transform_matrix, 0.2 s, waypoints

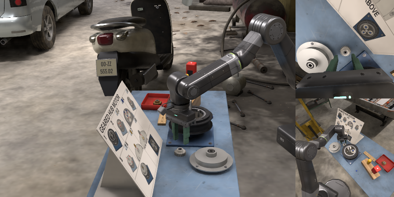R 684 30 66, 0 0 -100, 46 -89 0, 42. Base. Camera 1152 1338 806, -24 -89 -38, -96 27 -4
matrix: 0.889 0.458 -0.003 0.684 0.458 -0.889 0.002 0.030 -0.002 -0.003 -1.000 0.066; gripper: 0.042
base: 0.000 0.000 0.000

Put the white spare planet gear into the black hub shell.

matrix: 0.889 0.458 -0.004 0.686 0.458 -0.889 0.001 0.029 -0.003 -0.003 -1.000 0.049
